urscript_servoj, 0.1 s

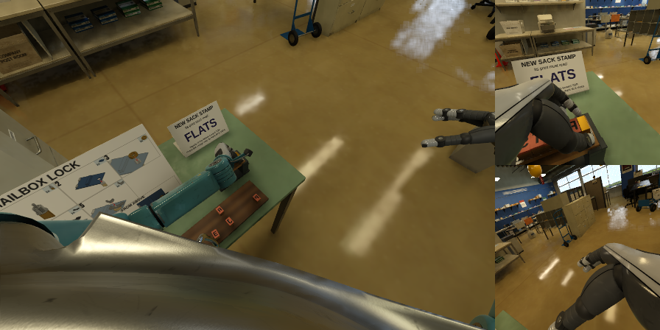R joints 12 25 18 115 56 -73 48, 492 -293 398, 33 79 -52, 91 -40 -4, 96, tips 15 -12 123, 21 106 124, 4 106 125. L joints 10 15 -35 87 -27 -57 117, 501 178 103, 51 -34 -79, -55 -83 0, 21, tips 15 -22 125, 15 -72 126, 6 -43 71. Torso joints 523. Base. Head 16 57. Camera 85 19 727, 52 15 -84, 27 -96 0
servoj([0.2155, 0.4363, 0.3160, 2.0095, 0.9711, -1.2818, 0.8368]) # right
rq_move(0) # right
set_thumb([0.015, -0.012, 0.123]) # right
set_index([0.021, 0.106, 0.124]) # right
set_middle([0.004, 0.106, 0.125]) # right
servoj([0.1801, 0.2678, -0.6099, 1.5135, -0.4699, -0.9987, 2.0441]) # left
rq_move(199) # left
set_thumb([0.015, -0.022, 0.125]) # left
set_index([0.015, -0.072, 0.126]) # left
set_middle([0.006, -0.043, 0.071]) # left
set_torso([0.523])
set_base([0.000, 0.000, 0.0000])
set_head([0.2737, 1.0011])

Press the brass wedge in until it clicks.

servoj([0.1825, 0.2680, -0.6102, 1.5176, -0.4633, -1.0082, 2.0354]) # left
rq_move(197) # left
set_thumb([0.015, -0.021, 0.125]) # left
set_middle([0.006, -0.043, 0.073]) # left
set_base([0.000, 0.000, 0.0001])
set_head([0.2749, 0.9994])
